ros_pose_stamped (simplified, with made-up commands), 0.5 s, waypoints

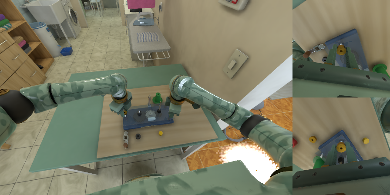R 400 -200 99, 1 0 -100, -91 41 -1, 24. L 448 47 101, -1 1 -100, 77 -63 -2, 24. Base. Head -10 51. Camera 130 -14 602, 62 -11 -78, -18 -98 0
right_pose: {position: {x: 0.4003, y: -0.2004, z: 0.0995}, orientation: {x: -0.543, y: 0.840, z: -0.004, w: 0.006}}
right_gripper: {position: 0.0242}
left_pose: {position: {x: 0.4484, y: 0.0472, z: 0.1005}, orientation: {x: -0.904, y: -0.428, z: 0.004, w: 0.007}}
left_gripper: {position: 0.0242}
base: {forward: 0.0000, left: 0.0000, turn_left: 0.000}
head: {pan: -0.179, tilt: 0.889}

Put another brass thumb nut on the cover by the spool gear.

right_pose: {position: {x: 0.4003, y: -0.2004, z: 0.0889}, orientation: {x: -0.542, y: 0.840, z: -0.004, w: 0.006}}
right_gripper: {position: 0.0000}
left_pose: {position: {x: 0.4489, y: 0.0483, z: 0.0894}, orientation: {x: -0.904, y: -0.427, z: 0.004, w: 0.007}}
left_gripper: {position: 0.0000}
base: {forward: 0.0000, left: -0.0001, turn_left: 0.000}
head: {pan: -0.180, tilt: 0.889}
